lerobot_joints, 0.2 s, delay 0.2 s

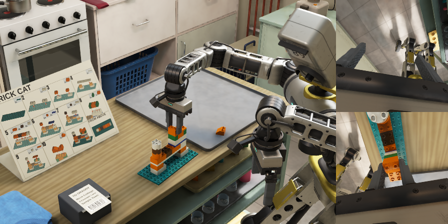R joints 97 28 -85 86 -84 98 13, 485 -111 136, 1 1 -100, 72 -70 1, 30. L joints 5 121 19 106 127 -102 24, 317 378 282, 0 0 -100, 0 -100 0, 110. Torso joints 308. Base. Camera 632 1316 1081, -7 -85 -52, -100 9 0
{"right_j1.pos": 97.3, "right_j2.pos": 28.2, "right_j3.pos": -85.0, "right_j4.pos": 86.2, "right_j5.pos": -84.4, "right_j6.pos": 98.1, "right_j7.pos": 12.7, "right_grip.pos": 28, "left_j1.pos": 4.6, "left_j2.pos": 120.6, "left_j3.pos": 19.0, "left_j4.pos": 105.7, "left_j5.pos": 126.8, "left_j6.pos": -101.8, "left_j7.pos": 23.7, "left_grip.pos": 100, "t1.pos": 308.0, "forward.pos": 0.0, "left.pos": 0.0, "turn_left.pos": 0.0}

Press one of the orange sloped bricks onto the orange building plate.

{"right_j1.pos": 97.5, "right_j2.pos": 27.8, "right_j3.pos": -85.1, "right_j4.pos": 85.9, "right_j5.pos": -84.2, "right_j6.pos": 98.8, "right_j7.pos": 12.8, "right_grip.pos": 37, "left_j1.pos": 4.6, "left_j2.pos": 120.8, "left_j3.pos": 19.1, "left_j4.pos": 105.5, "left_j5.pos": 126.9, "left_j6.pos": -101.8, "left_j7.pos": 23.6, "left_grip.pos": 100, "t1.pos": 307.9, "forward.pos": 0.2, "left.pos": 0.1, "turn_left.pos": 0.0}
